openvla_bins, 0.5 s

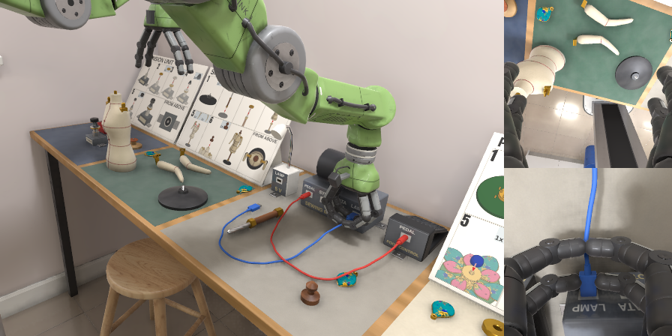R 206 121 792, -8 93 37, -70 -32 64, 0, tips 19 -8 131, 18 5 131, -18 14 130, -18 -14 130. L -235 -272 964, -6 92 38, 86 24 -45, 126, tips 18 74 147, 18 -74 147, -18 -74 147, -18 74 147. Base. Camera 434, 6 -92 -38

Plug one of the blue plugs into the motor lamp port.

128 128 128 128 128 128 61 127 98 143 128 168 151 128 159 147 128 97 147 128 128 128 128 128 128 255 128 128 128 128 128 128 128 128 128 128 128 128 128 128 128
